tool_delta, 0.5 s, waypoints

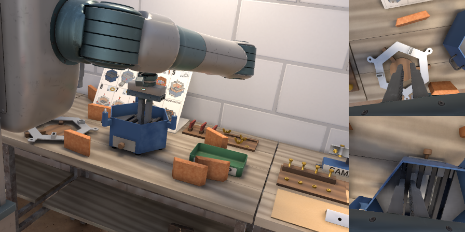R -60 499 1182, 0 100 0, -92 0 38, 11. L -340 402 1325, 0 100 0, 93 0 -38, 16. Base. Camera 589, 4 35 94, 99 -11 0

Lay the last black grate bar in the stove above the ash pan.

R500500512500500500489 L500500500500500500500 B500500500
